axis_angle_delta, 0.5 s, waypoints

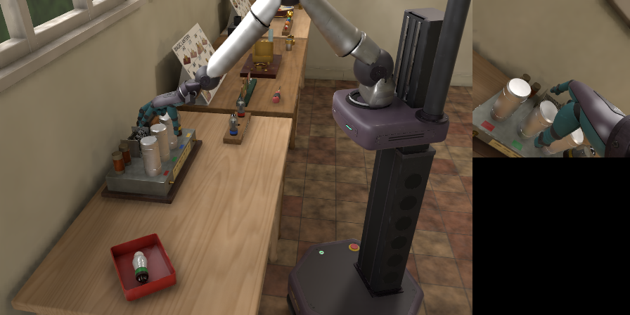R 716 -130 994, 28 -9 -96, 92 -25 29, 96, tips 15 -13 122, 23 103 125, 6 106 126, -10 41 64, -21 39 57. Base. Camera 678 1141 1641, -14 -84 -53, -98 18 -2

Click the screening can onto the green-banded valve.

position: -5.0 1.0 8.2; rotation: 0.02 -0.53 0.85 1.5; thumb: 0.0 0.1 0.0; index: 0.0 0.3 -0.1; middle: 0.0 0.1 0.0; ring: 0.0 -0.1 0.2; little: 0.0 0.0 0.2
base: 0.0 0.0 0.0
